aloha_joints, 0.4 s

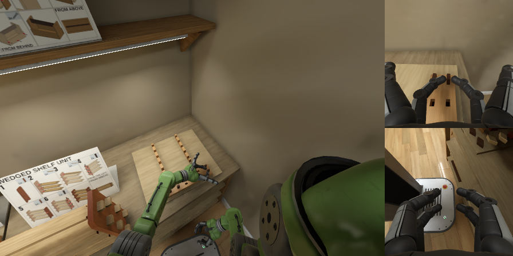R joints 36 -25 29 33 62 -84 -35, 183 -95 644, 0 71 -71, 100 0 0, 30, tips 18 -23 146, 18 23 146, -18 23 146, -18 -23 146. L joints -31 0 28 43 92 -54 8, 451 -228 875, 16 -91 -38, -99 -17 0, 126, tips 18 102 130, 18 -101 130, -18 -13 146, -18 13 146. Torso joints 821. Base. Head -18 48. Camera 106 -25 1666, 64 -21 -74, -31 -95 0
[-0.535, -0.005, 0.487, 0.748, 1.606, -0.940, 0.139, 1.00, 0.018, 0.102, 0.130, 0.018, -0.101, 0.130, -0.018, -0.013, 0.146, -0.018, 0.013, 0.146, 0.623, -0.440, 0.499, 0.577, 1.074, -1.471, -0.611, 0.24, 0.018, -0.023, 0.146, 0.018, 0.023, 0.146, -0.018, 0.023, 0.146, -0.018, -0.023, 0.146, 0.821, 0.000, 0.000, 0.000, -0.315, 0.836]

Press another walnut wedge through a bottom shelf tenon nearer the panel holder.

[-0.554, 0.091, 0.392, 0.682, 1.666, -0.902, 0.035, 1.00, 0.018, 0.102, 0.130, 0.018, -0.101, 0.130, -0.018, -0.013, 0.146, -0.018, 0.012, 0.146, 0.623, -0.441, 0.500, 0.578, 1.074, -1.471, -0.611, 0.23, 0.018, -0.024, 0.146, 0.018, 0.022, 0.146, -0.018, 0.022, 0.146, -0.018, -0.024, 0.146, 0.821, 0.000, 0.000, 0.000, -0.315, 0.837]
